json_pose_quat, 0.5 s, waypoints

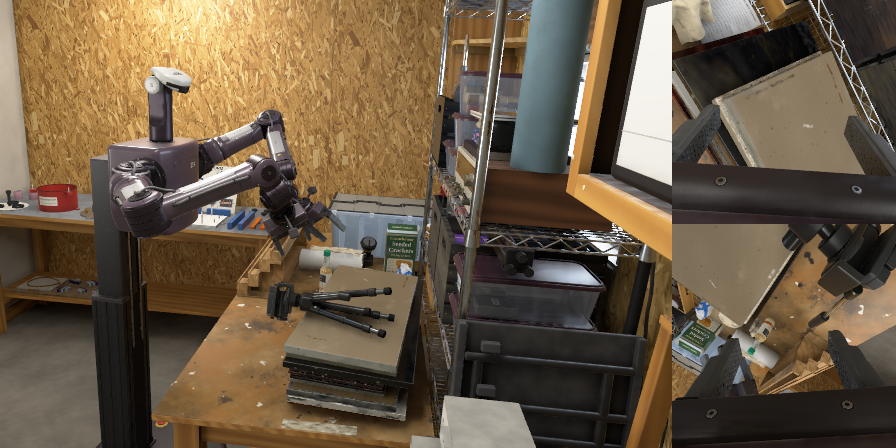R 525 -159 396, 11 60 -79, -77 -45 -45, 76. L 576 200 329, 73 18 -66, 63 -55 55, 110. Base. Camera 848 -1569 861, -14 95 -27, 99 16 6
{"right": {"position": [0.525, -0.159, 0.396], "rotation": [0.313, -0.845, 0.424, 0.090], "gripper": 0.076}, "left": {"position": [0.576, 0.200, 0.329], "rotation": [0.116, 0.785, 0.462, 0.397], "gripper": 0.110}, "base": [0.000, 0.000, 0.000]}

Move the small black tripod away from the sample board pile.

{"right": {"position": [0.575, -0.155, 0.336], "rotation": [0.069, -0.976, 0.202, -0.040]}, "left": {"position": [0.587, 0.212, 0.275], "rotation": [0.131, 0.873, 0.159, 0.442]}}
